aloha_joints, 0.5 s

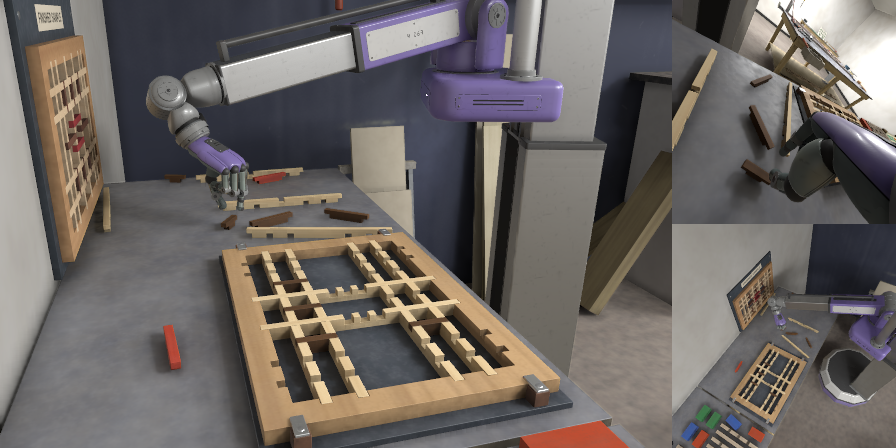R joints -34 79 277 28 -104 -131, 552 433 856, -1 1 -100, -97 24 1, 7, tips 15 29 122, 15 66 123, 6 36 86, -8 31 78, -18 32 70. Torso joints 700. Base. Camera 293 1492 1202, 5 -94 -34, -100 -5 0
[-0.597, 1.380, 0.277, 0.493, -1.818, -2.289, 0.08, 0.015, 0.029, 0.122, 0.015, 0.066, 0.123, 0.006, 0.036, 0.086, -0.008, 0.031, 0.078, -0.018, 0.032, 0.070, 0.700, 0.000, 0.000, 0.000]

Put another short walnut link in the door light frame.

[-0.580, 1.363, 0.285, 0.456, -1.824, -2.345, 0.07, 0.015, 0.030, 0.122, 0.015, 0.066, 0.123, 0.006, 0.036, 0.087, -0.008, 0.031, 0.078, -0.018, 0.033, 0.071, 0.700, 0.000, 0.000, 0.000]
